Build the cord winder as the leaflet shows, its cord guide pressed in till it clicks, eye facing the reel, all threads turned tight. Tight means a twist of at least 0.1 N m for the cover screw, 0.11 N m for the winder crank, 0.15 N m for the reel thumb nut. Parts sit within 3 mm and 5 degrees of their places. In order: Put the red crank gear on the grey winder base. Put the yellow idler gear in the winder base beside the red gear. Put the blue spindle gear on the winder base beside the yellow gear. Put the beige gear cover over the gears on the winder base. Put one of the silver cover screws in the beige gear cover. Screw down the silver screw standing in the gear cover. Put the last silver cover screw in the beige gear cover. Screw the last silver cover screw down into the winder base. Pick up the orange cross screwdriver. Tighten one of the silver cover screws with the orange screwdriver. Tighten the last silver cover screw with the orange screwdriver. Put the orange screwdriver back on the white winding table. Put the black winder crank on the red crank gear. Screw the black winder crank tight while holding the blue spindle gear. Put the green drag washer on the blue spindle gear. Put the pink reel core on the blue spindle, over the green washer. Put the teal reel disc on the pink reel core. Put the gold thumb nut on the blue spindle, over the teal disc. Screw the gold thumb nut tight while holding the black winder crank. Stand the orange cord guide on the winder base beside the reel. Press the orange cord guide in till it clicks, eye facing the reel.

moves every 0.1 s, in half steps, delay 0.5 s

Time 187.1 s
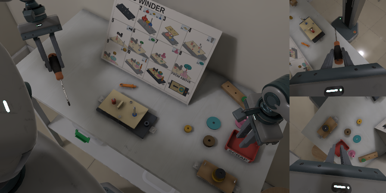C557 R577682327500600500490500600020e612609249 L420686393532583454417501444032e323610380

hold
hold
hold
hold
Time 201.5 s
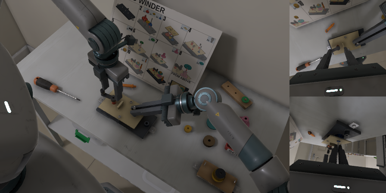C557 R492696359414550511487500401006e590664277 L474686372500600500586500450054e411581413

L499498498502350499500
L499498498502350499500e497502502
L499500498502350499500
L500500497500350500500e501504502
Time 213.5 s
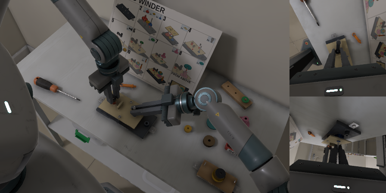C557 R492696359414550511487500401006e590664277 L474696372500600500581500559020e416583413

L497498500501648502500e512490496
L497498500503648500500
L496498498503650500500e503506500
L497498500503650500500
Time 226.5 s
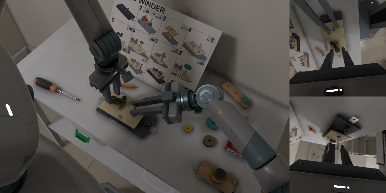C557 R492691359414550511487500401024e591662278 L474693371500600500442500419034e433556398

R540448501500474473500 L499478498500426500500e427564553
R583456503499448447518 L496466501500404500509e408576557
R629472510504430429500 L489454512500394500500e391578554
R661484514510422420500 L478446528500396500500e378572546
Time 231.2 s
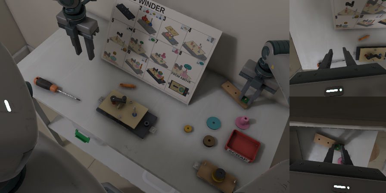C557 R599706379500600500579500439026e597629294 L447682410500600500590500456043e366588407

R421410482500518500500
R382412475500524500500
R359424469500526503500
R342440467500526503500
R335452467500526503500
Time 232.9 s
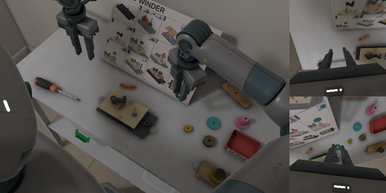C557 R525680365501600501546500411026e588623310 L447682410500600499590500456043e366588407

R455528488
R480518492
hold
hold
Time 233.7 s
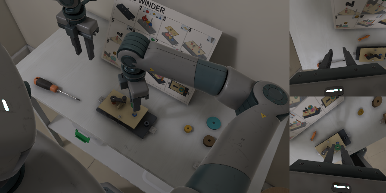C557 R494686359500600500530500405026e571629326 L447682410500600499590500456043e366588407

R498518497
R498530497
R499534496
R500544497
R500552497
R500554497
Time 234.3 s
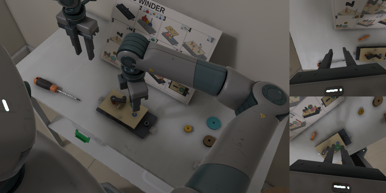C557 R494687359500600500530500405026e571630326 L447682410500600499590500456043e366588407

R500550497
R500540497
R499530498
R500518497
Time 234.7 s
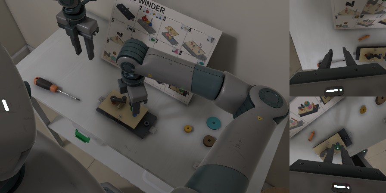C557 R493693359500600500530500405026e570634325 L447682410500600499590500456043e366588407

R500510497
hold
hold
R500500497500500500512
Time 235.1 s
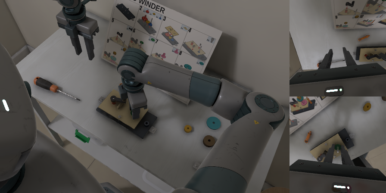C557 R494701359500600500530500405026e570638324 L447682410500600499590500456043e366588407

hold
hold
hold
hold
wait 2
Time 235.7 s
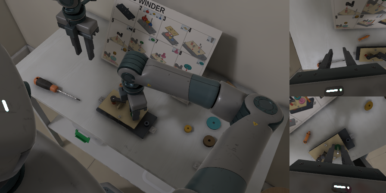C557 R494702359500600500530500405026e570639323 L447682410500600499590500456043e366588407

L500496497
R500492497
R500474497
R500452497
R500424497
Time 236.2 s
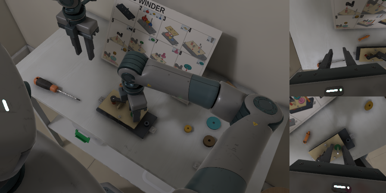C557 R494702359500600500530500405038e570639323 L447682410500600499590500456043e366588407

R506406498
R540408498500504500500
R583424496500506500508
R623450494500508500500
R648470492500508500500
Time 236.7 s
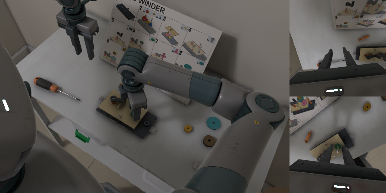C557 R494696359500600500530500405038e570636324 L447682410500600499590500456043e366588407

R660486491498508501500
R664494490500508500500
R665500492500508500500
R665506492500508500500
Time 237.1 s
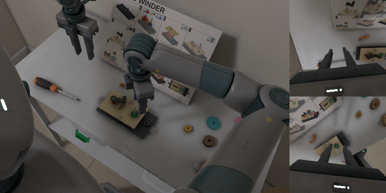C557 R506683359500600501527500404046e578627320 L447682410500600499590500456043e366588407

R665512492500508500500
R665516492499508498500
R665520492500508497500
R665522492500508497500
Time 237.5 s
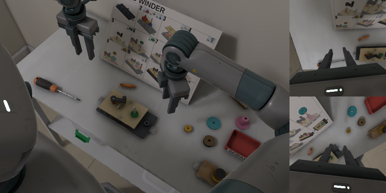C557 R532682358499600500523500403046e592625303 L447682410500600499590500456043e366588407

R664528493502508499500
R661534492502508499500
R654544492502508499500e517506447
R642554493e511508460
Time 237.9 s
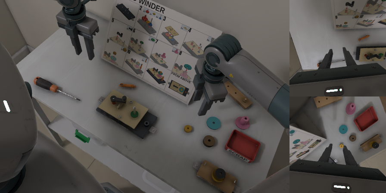C557 R554685358499600500519500402046e601624287 L447682410500600500590500456043e366588407

R607558493500506497500
R571554494
R537538496
hold
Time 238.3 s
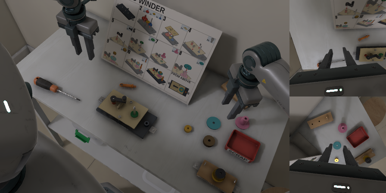C557 R579690357499600500515500401046e606625276 L447682410500600500590500456043e366588407

hold
hold
hold
R497516500
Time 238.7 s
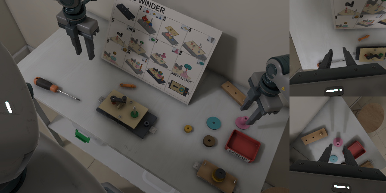C557 R594699356500600500513500401046e606627272 L447682410500600500590500456043e366588407

R496530501
R496540501
R496536501
R497524500
hold
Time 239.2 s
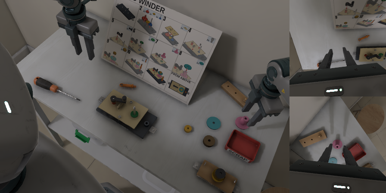C557 R595700357500600500512500401046e606628272 L447682410500600500590500456043e366588407

hold
R499500498500500500460
R499500498500500500460
R499498498500500500462
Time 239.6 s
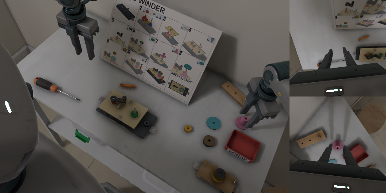C557 R594706357500600500512500401046e606630273 L447682410500600500590500456043e366588407

hold
hold
hold
R496476498
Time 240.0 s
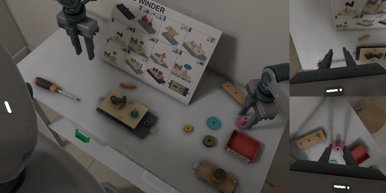C557 R594707357500600500512500401023e606631273 L447682410500600500590500456043e366588407

R487452499
R460424499
R427408500
R394406501
R369414501
R355426502
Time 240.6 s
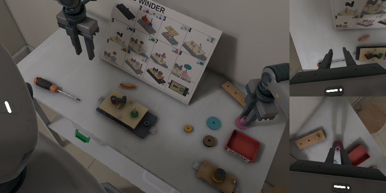C557 R594705357500600500512500401020e606630273 L447682410500600500590500456043e366588407

R345438501
R340448502
R337456502
R337462502
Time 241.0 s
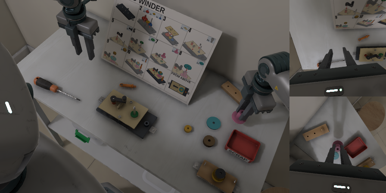C557 R582692357501600501512501401020e606625276 L447682410500600500590500456043e366588407

R337466502
R335472501e441492605
R335478501e430492610
R335484501
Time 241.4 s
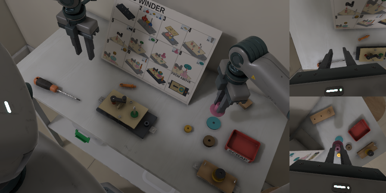C557 R558683358501600500512500401020e602623287 L447682410500600500590500456043e366588407

R335488501
R336496500
R348506499e408492596
R381522498e424488573
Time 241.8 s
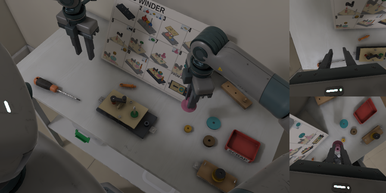C557 R533678359501600500512500401020e593621304 L447682410500600500590500456043e366588407

R420530497e449492546
R459526497e478498521
R483516497
hold
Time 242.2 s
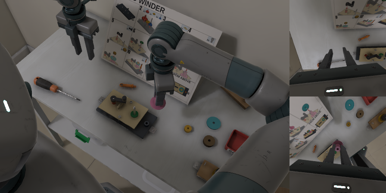C557 R504676359501600500512500401020e578621321 L447682410500600499590500456043e366588407

hold
R499498498
hold
hold
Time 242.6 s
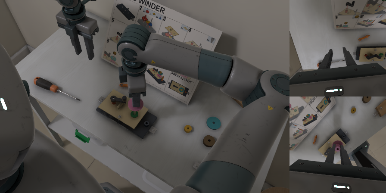C557 R494681359500600500512500401020e572619327 L447682410500600499590500456043e366588407

hold
hold
hold
R502508496
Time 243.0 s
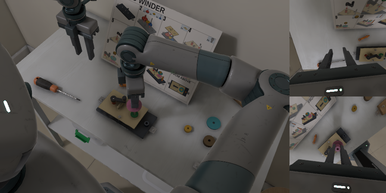C557 R494681359500600500512500401020e572619327 L447682410500600499590500456043e366588407

R502520496
R502530496
R500534497
R500542497
R500550497
R500550497
R500546497
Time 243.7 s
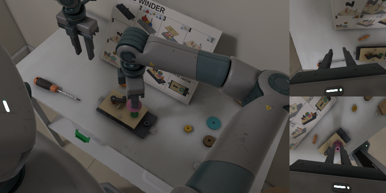C557 R494683359500600500512500401020e572621327 L447682410500600499590500456043e366588407

R500536497
R500528497
hold
R500508497
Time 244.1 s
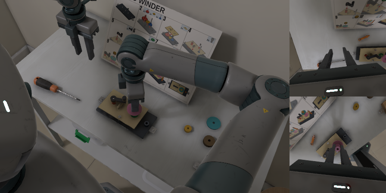C557 R494690359500600500512500401020e572626326 L447682410500600499590500456043e366588407

hold
hold
R499500498500500500514
hold
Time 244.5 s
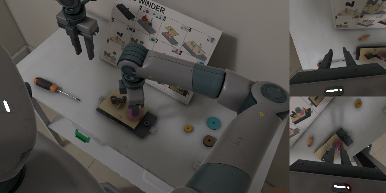C557 R494696359500600500512500401020e571629325 L447682410500600499590500456043e366588407

hold
R500498497
hold
hold
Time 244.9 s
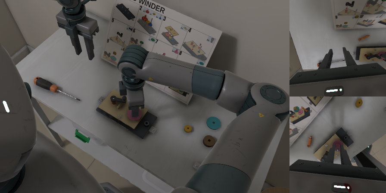C557 R494696359500600500512500401032e571629325 L447682410500600500590500456043e366588407

R500484497
R500462497
R515438497
R541422496
R581430494500500500538
R622452493
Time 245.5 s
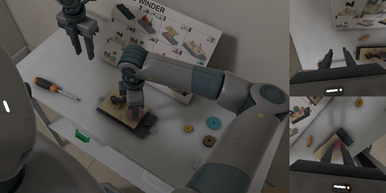C557 R494696359500600500512500401034e571629325 L447682410500600499590500456043e366588407

R652480491
R668500489
R673516489
R673526489
